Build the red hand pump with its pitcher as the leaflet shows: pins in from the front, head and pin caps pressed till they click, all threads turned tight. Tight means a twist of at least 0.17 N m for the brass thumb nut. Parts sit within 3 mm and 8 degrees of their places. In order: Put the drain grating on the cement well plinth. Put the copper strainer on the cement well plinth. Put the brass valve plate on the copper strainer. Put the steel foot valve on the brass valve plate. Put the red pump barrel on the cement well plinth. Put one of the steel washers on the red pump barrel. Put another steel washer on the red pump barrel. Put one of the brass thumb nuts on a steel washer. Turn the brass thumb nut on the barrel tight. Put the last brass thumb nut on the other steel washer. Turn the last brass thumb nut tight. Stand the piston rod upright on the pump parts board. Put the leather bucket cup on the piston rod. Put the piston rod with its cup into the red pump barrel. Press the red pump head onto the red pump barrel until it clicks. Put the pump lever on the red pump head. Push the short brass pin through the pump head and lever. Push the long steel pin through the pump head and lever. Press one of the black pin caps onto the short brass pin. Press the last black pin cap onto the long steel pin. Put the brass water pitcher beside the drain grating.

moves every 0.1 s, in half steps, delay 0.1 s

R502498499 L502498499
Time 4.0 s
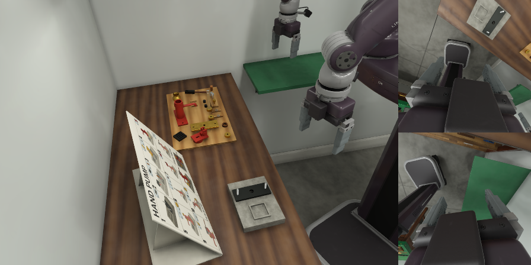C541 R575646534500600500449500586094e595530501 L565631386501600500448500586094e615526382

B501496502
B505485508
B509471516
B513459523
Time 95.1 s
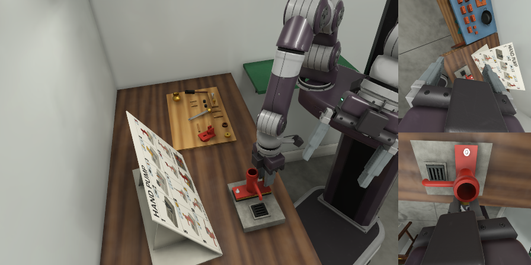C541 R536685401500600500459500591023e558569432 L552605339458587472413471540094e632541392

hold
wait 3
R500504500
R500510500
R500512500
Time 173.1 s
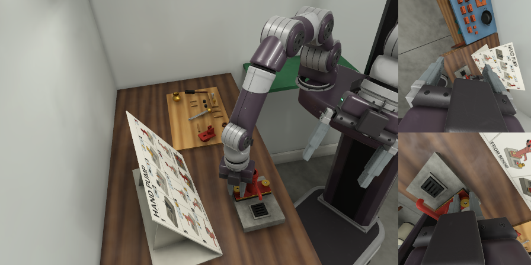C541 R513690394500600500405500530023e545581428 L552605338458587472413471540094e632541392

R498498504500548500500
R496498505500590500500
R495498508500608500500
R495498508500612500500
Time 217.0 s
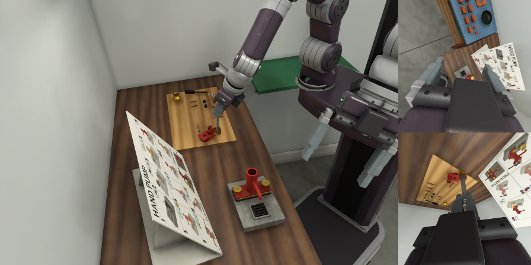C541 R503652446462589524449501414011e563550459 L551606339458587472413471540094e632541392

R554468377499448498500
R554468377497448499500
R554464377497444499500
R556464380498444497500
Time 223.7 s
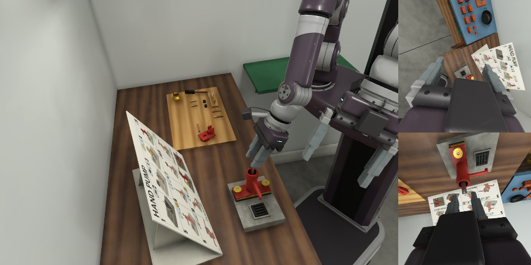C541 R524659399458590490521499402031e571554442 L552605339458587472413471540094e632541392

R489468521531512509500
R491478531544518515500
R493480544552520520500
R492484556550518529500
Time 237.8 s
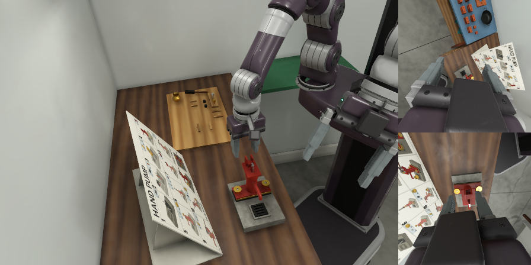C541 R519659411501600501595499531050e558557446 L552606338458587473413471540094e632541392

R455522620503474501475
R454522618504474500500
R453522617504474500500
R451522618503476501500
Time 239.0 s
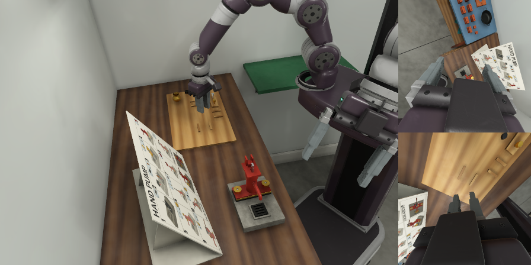C541 R489673485499600501564499577025e537565480 L551605339458587472413471540094e632541392

R466522623505474504500
R465522621504474507500
R465522621504474507500
R465520621505474509500
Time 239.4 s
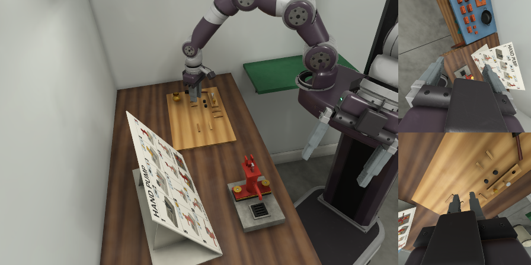C541 R481678511496600502548500588025e531573494 L551605339458587472413471540094e632541392

R465518624506474510500
R465518624504472511500
R470520621504472511500
R477526605505474513500
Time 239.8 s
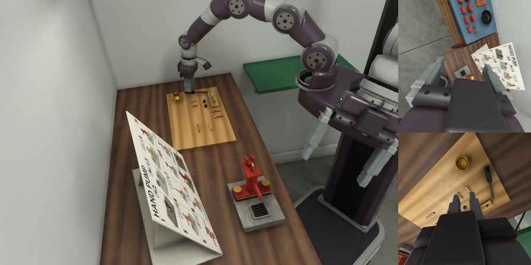C541 R473683537490599502530501595025e528585509 L551605339458587472413471540094e632541392

R484532582504478511500
R493538546504488507500
R499540517
R500526500
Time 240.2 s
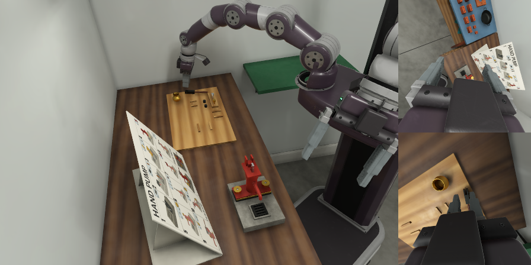C541 R469688554484599501515501599025e527598519 L551605339458587472413471540094e632541392

hold
R502500499
hold
hold
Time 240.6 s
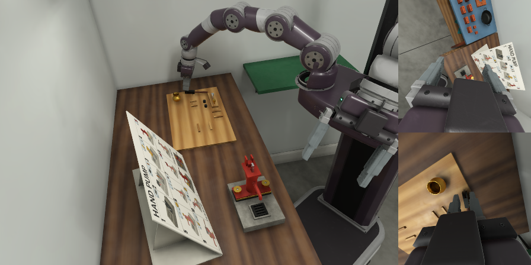C541 R469693555483599503515500599025e527600519 L551605339458587472413471540094e632541392

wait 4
R504504500
R506514499
R505526497
R503530498
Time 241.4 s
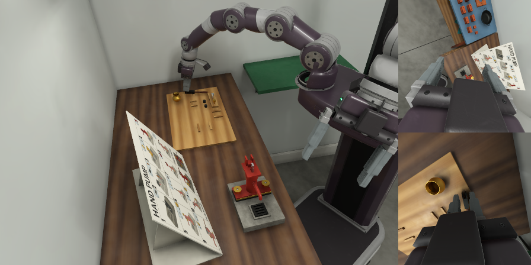C541 R469694555483599503515500599025e527601519 L551605339458587472413471540094e632541392

R502520499
hold
hold
R502496499500500500475
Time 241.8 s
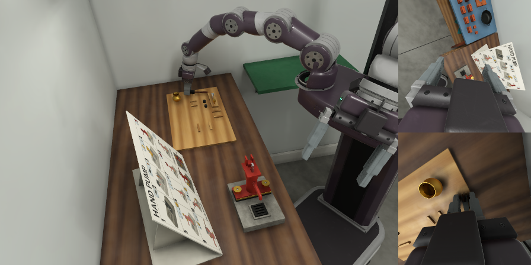C541 R469700555483599503515500599025e526604519 L551605339458587472413471540094e632541392

hold
R503498501
hold
hold
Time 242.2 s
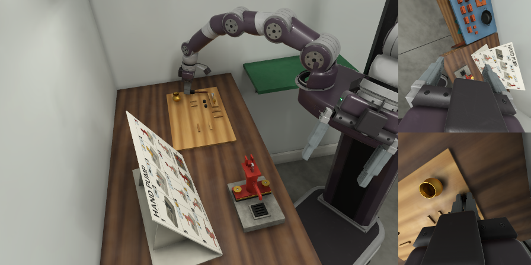C541 R469700555483599503515500599012e526604519 L551605339458587472413471540094e632541392

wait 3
R503498498
hold
R503498498
hold
hold
R503474498
R503452493500498500500
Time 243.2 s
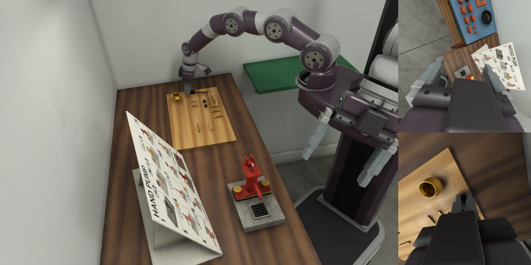C541 R470700555483599503515500599012e526604519 L551605339458587472413471540094e632541392

R509446469499486498500
R516454437498474497500
R522460405497462495500
R529466385496454493500
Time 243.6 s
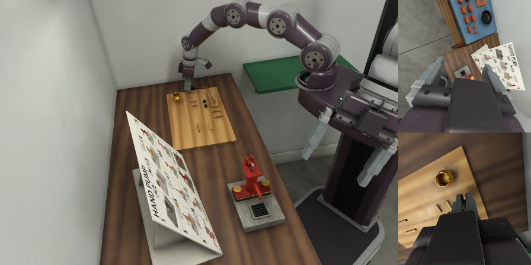C541 R471690548484599501505500600012e528593516 L551605339458587472413471540094e632541392

R537470378496454493500
R541470378497456495500
R541470378497458495500
R539468379497458495500
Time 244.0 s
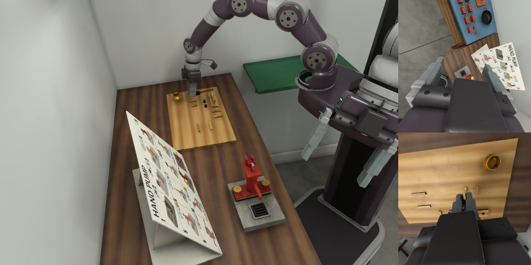C541 R477685526488599496477501597012e531579503 L551606339458587472413471540094e632541392

R539468379498460497500
R539466379498460497500
R539466379498460497500
R540468380496458498500
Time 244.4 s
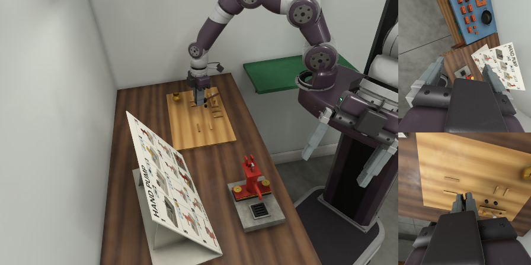C541 R486678497492599492446503584012e536569490 L551605339458587472413471540094e632541392

R542468379496458498500
R545468380497458499500
R546468382497458499500
R549468382495458499500
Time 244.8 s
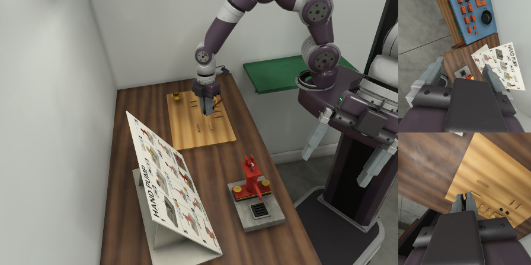C541 R494671472496599490423504564012e542561476 L551605339458587472413471540094e632541392

R551468383495460499500
R552470385496460500500
R552468385496460500500
R552468385496460500500
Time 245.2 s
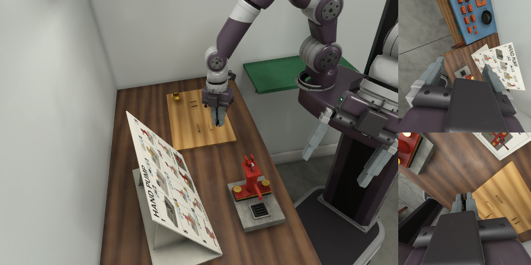C541 R504665447499599488408504539012e550557466 L551605339458587472413471540094e632541392

R550466384497460502500
R549466382495458503500
R549466382493456504500
R549468387492456502500
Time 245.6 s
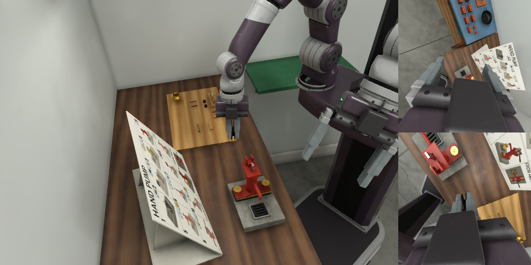C541 R514658423501599487401503510012e558554457 L551605339458587472413471540094e632541392

R546480402492460502500
R542496422495468503500
R523520453497482502500
R509536483
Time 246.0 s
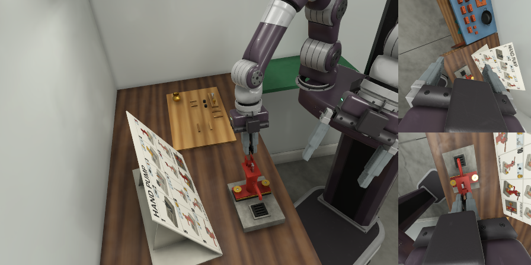C541 R524655402503599484402500481012e561554449 L552606339458587472413471540094e632541392

R501528497497498499500
hold
R501498502
hold
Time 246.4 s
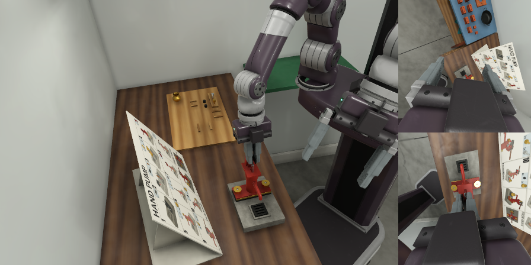C541 R525660399504599483402500478012e560557446 L551606339458587472413471540094e632541392

hold
hold
hold
R499498503
hold
